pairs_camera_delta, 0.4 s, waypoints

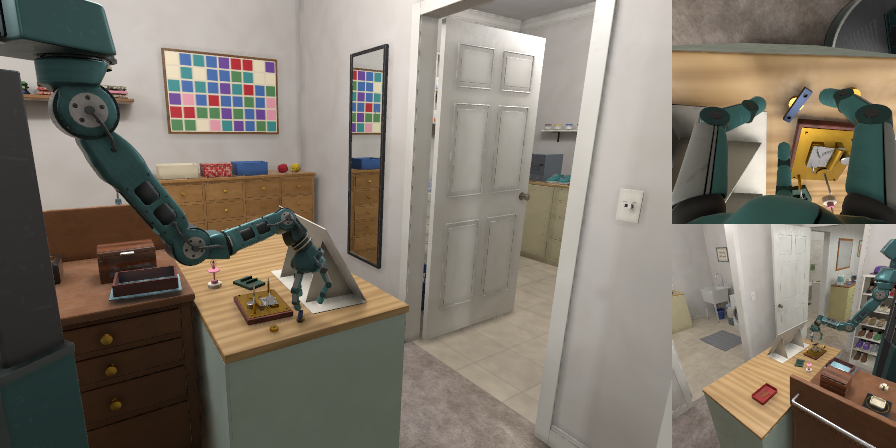R -81 217 1147, -1 97 23, -100 0 -4, 78, tips 0 -33 155, 47 27 153, -47 27 153. Base. Camera 545, 1 -97 -23

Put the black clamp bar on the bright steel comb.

position x=+0 y=+3 z=+1 grip=-8 thumb thumb_x=+0 thumb_y=+13 thumb_z=-1 index index_x=-1 index_y=+0 index_z=+0 middle middle_x=+0 middle_y=-1 middle_z=+0 | base forward=+0 left=+0 turn_left=+0.0
